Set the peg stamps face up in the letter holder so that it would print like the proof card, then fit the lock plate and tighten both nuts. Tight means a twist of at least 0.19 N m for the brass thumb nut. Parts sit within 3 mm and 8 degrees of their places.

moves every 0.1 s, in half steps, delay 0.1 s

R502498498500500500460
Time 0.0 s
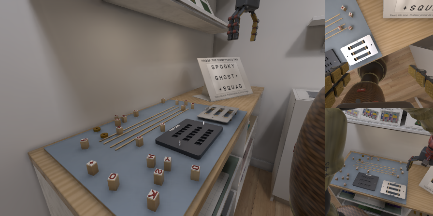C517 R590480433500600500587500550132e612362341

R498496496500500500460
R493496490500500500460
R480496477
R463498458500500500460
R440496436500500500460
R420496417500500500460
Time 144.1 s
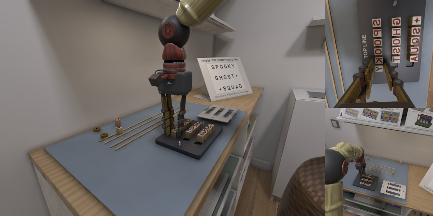C517 R507550360500600500579500439027e588423323

R502470500
R498464502
R487468511500498500500
R467480520500494500500
R436492538500490500500
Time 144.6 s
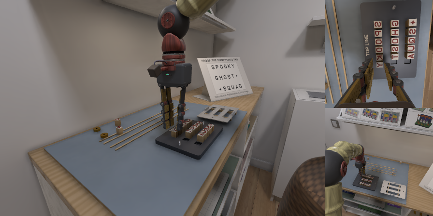C517 R505544361500600500579500439027e587422324

R409496552500486500500
R390498565500482500500
R381498572500480500500
R375496577502480502500
R375496575502480502500
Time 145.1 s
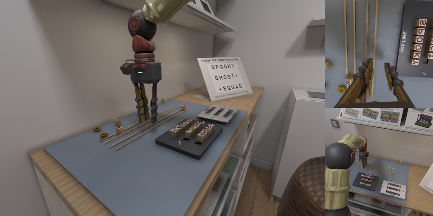C517 R480544376501600499587499451027e564434336

R382496570502482502500
R398500563500484502500
R423502547500488504500
R450504529502492504500
R477500514502496504500
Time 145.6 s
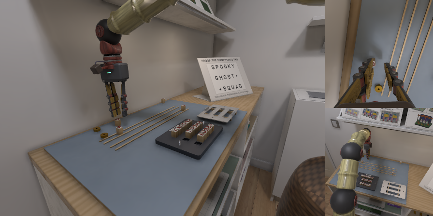C517 R453545392501600499593499464027e545451346

hold
R502496500
hold
hold
R502496500
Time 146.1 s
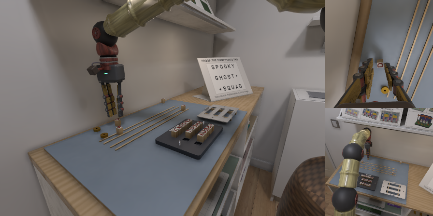C517 R452545393500600500594500465027e544452347

hold
R504502498
R506512496
R506518494
R506518494
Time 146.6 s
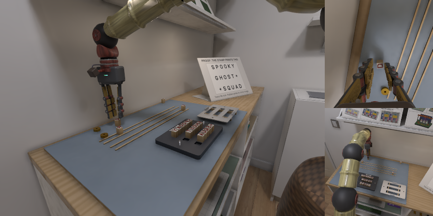C517 R452548392500600500593500464027e544452347

R506516496
R506514498500498500484
R504510500
R502506500
hold
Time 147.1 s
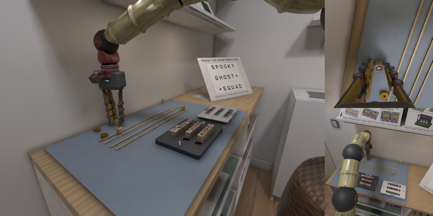C517 R452552392500600500594500465027e544453347

hold
R504496498
hold
hold
hold
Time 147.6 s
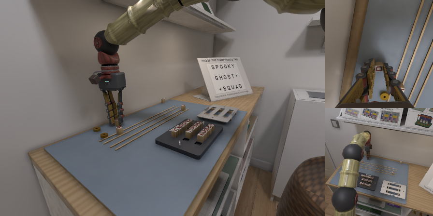C517 R452552392500600500594500465018e544453347

hold
R504488500
R504478498
R508460495500496500500
R513450491500488500500
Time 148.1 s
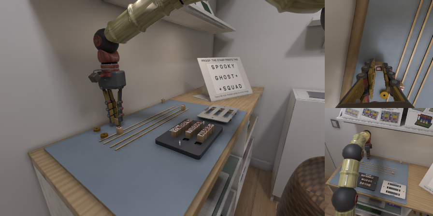C517 R453547391500600500594500467017e544452346

R531448482500468500500
R550458471500448500500
R571472457500422500500
R587486448500404500500
R598496441500394498500
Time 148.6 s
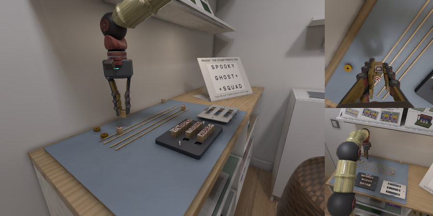C517 R468541382499600501596501527017e557438339

R600496439498390498500
R600496439498388496500
R600496439500388496500
R600496439500388498500
R600496439498388498500
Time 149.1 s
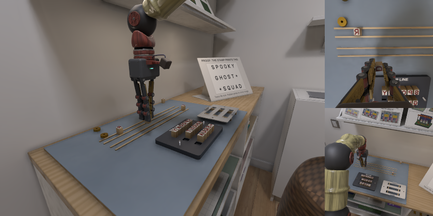C517 R493541367499600501532500595017e578426328

R600496441498388498500
R598498441500388496500
R596496439500390496500
R592498442500394498500
R581502452498410498500
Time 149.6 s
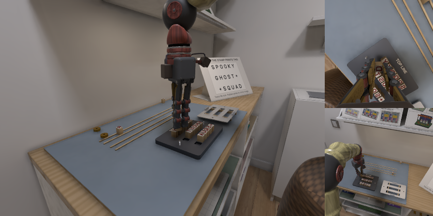C517 R514541353499600501449499586017e599419317

R564508464498428498500
R541516477498454498500
R521520487500476498500
R510514493500492498500
R504504498
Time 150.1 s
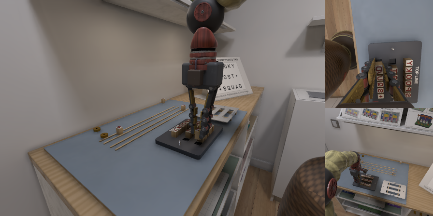C517 R524545347500600500421500561017e605418315

hold
hold
hold
R502498500
R502502500
R502506498
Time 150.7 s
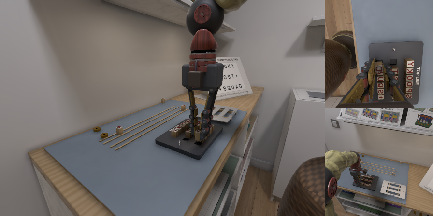C517 R524545347500600500421500562017e605418315

R502508498
R502508500
R500508502
R500508502
R502508500
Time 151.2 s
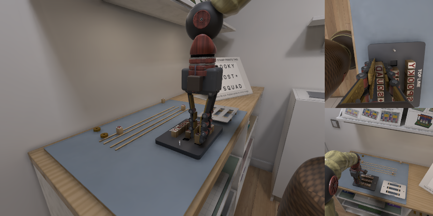C517 R523548348500600500421500562017e603419316

R504510500
R502508500
R502506500
hold
hold
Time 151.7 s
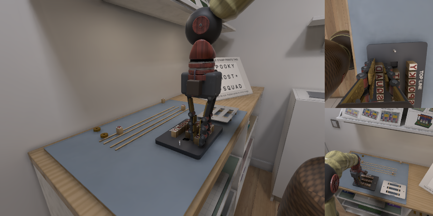C517 R523550348500600500421500562017e602419316

R502500500500500500510
R502498500
hold
hold
R504496498
hold
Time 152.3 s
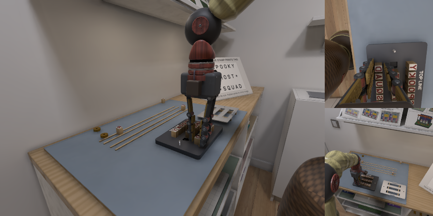C517 R523550348500600500421500562027e602419316

hold
hold
hold
R502490500
R502482500
R502470500
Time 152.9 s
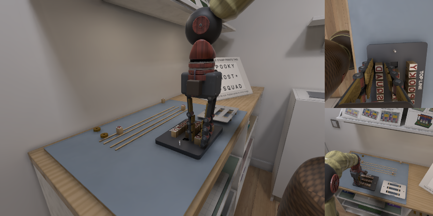C517 R523549348500600500421500562027e603419316

R502464504
R497470518500504500500
R495480538500508500500
R487492571500516500500
R481496600500522500500
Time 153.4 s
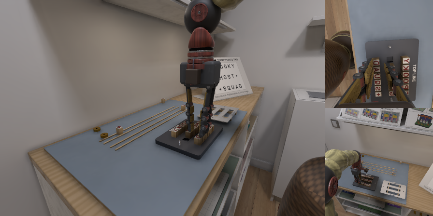C517 R522543355500600500425500566027e602419317

R476498624500528500500
R473498636502530500500
R471496642502532502500
R472496644502532502500
R472496644504532500500
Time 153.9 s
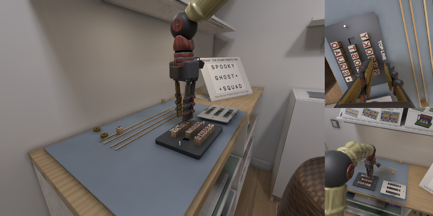C517 R515543386500600499442501581027e588424333

R470496644504532500500
R470496644504532500500
R470498644502532502500
R472498644502532502500
R470496644504532502500
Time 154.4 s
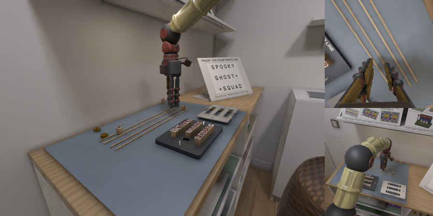C517 R507543422500600498466502594027e575436356

R470496644504532500500
R469498642504532500500
R473500632504530502500
R476500618504526502500
R484502587502520502500
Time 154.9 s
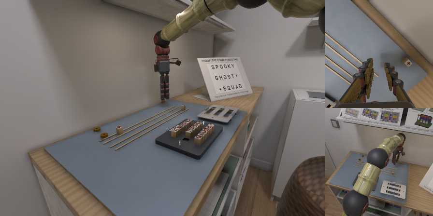C517 R500544460501600499494501600027e564456378

R490506557502514502500
R496504528
R499498510
hold
hold
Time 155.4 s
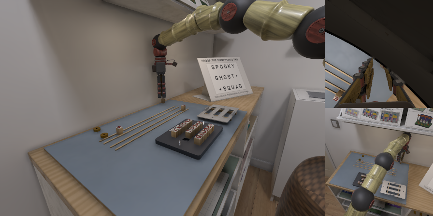C517 R498545468500600500500500600027e562464384

hold
R508498501500508500500
R518496503500518500500
R537496508500540500500
R551494511502556500500
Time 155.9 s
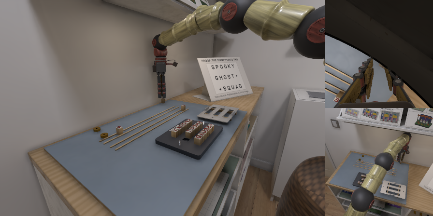C517 R501545469500600500514500599027e564463384

R555496512502560500500
R547496509500550500500
R528498504500530500500
R512498501500514500500
hold
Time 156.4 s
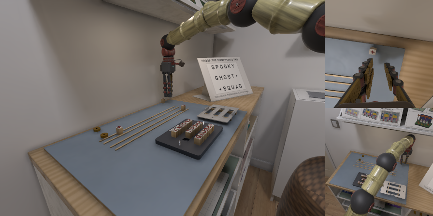C517 R509545471500600500547500588027e568460384

hold
hold
hold
R492496499500506500500
R478496499500514500500
R458496501500524500500
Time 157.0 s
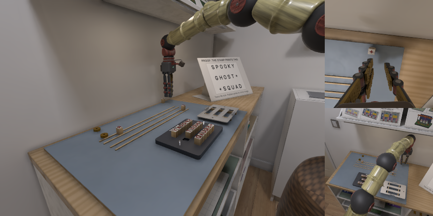C517 R508545471500600500550500586027e567461385

R450498501500530502500
R462498499500522502500
R486496499500512500500
R500494498
hold
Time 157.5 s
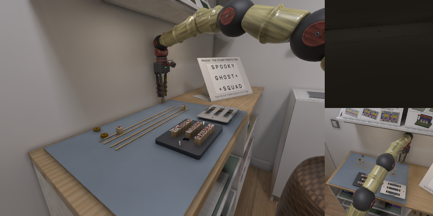C517 R500545472501600500564500576027e562467387

hold
hold
R504506498
R504512498
R504518498500502502500
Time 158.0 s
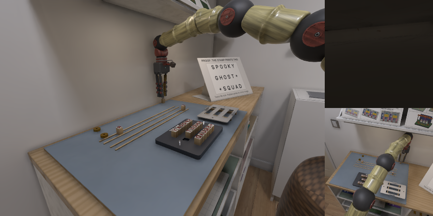C517 R500547472500600500564500577027e562467387

R502518500502504502500
R504520498
R504516498500502500484
R504510498
R504506498
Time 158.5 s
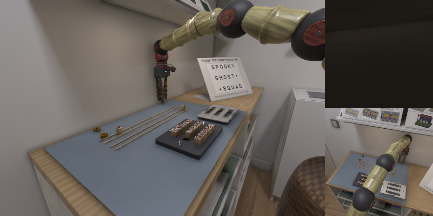C517 R500551472500600500566500575027e562468387

hold
hold
hold
hold
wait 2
R502490500
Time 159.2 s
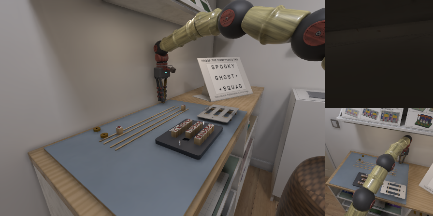C517 R500552472500600500566500575017e562468387

R504480498
R503462492500502500500
R507448482500506500500
R509446457500514500500
R513456431500524500500
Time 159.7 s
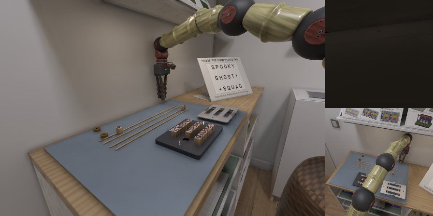C517 R500544468500600500569500572017e564462383

R515472399500536500500
R518486377500546500500
R521496362498550500500
R523496358498552500500
R523496358498552500500
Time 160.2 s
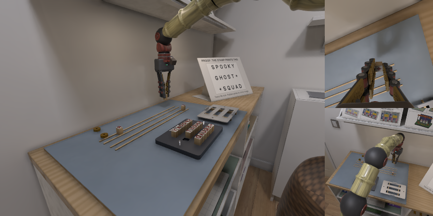C517 R503541441499600501589500545017e572440362

R523496358498552500500
R523496358498552500500
R521496358496552500500
R521496358496552500500
R521496360498552500500
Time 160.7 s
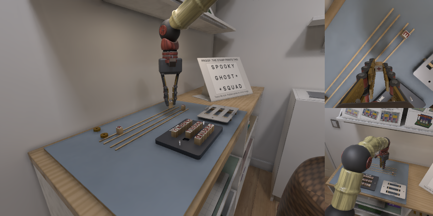C517 R509541402499600501600501496017e583427340

R521496360498552500500
R521496358498552500500
R521496362496552500500
R519496368496548500500
R516498387496542500500
